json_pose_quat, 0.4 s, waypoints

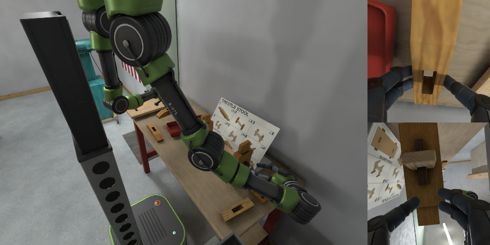R 438 -416 210, -3 96 -28, -100 -2 2, 27, tips 0 -22 145, 12 22 147, -12 22 147. L 449 386 103, 34 1 -94, -5 100 -1, 38, tips 0 27 144, 12 -28 146, -12 -28 146. Base. Camera -103 -712 833, 43 70 -57, 84 -54 -2
{"right": {"position": [0.438, -0.416, 0.210], "rotation": [0.413, -0.569, 0.564, 0.433], "gripper": 0.027, "thumb": [0.000, -0.022, 0.145], "index": [0.012, 0.022, 0.147], "middle": [-0.012, 0.022, 0.147]}, "left": {"position": [0.449, 0.386, 0.103], "rotation": [0.172, -0.027, 0.985, 0.002], "gripper": 0.038, "thumb": [0.000, 0.027, 0.144], "index": [0.012, -0.028, 0.146], "middle": [-0.012, -0.028, 0.146]}, "base": [0.000, 0.000, 0.000]}

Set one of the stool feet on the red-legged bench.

{"right": {"position": [0.437, -0.416, 0.210], "rotation": [0.412, -0.569, 0.565, 0.433], "index": [0.012, 0.022, 0.146]}, "left": {"position": [0.444, 0.209, 0.122], "rotation": [0.172, -0.032, 0.985, -0.003], "gripper": 0.023, "thumb": [0.000, 0.001, 0.134], "index": [0.012, -0.005, 0.139], "middle": [-0.012, -0.005, 0.139]}}
